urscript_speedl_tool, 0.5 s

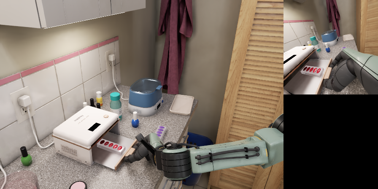R -34 530 601, -69 65 32, 42 0 91, 27, tips 20 24 148, 19 87 150, 8 54 75, -14 51 67. Camera 552, 0 44 90, 100 1 0

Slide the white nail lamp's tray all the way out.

speedl(in_tool([-0.021, 0.000, -0.024, 0.00, -0.08, 0.00]), a=5)
rq_move(229)
set_thumb([0.000, 0.000, 0.000])
set_index([0.000, 0.000, 0.000])
set_middle([0.000, 0.000, 0.000])
set_ring([0.000, 0.000, 0.000])
